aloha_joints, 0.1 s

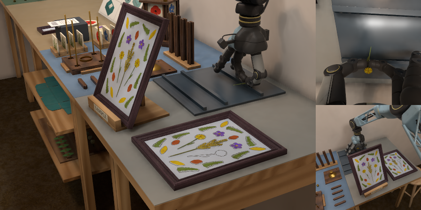R joints 14 73 37 62 -43 57 -68, 918 58 23, 0 0 -100, -5 100 0, 1, tips 0 -14 157, 30 119 162, 0 10 160, -30 117 162. Torso joints 618. Camera 252 -1013 560, 30 85 -44, 93 -36 -4
[0.241, 1.273, 0.648, 1.087, -0.753, 1.003, -1.179, 0.01, 0.000, -0.014, 0.157, 0.030, 0.119, 0.162, 0.000, 0.010, 0.160, -0.030, 0.117, 0.162, 0.618]

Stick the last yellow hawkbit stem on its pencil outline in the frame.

[0.246, 1.261, 0.649, 1.099, -0.750, 1.004, -1.178, 0.00, 0.000, -0.014, 0.158, 0.030, 0.121, 0.161, 0.000, 0.009, 0.160, -0.030, 0.117, 0.162, 0.618]
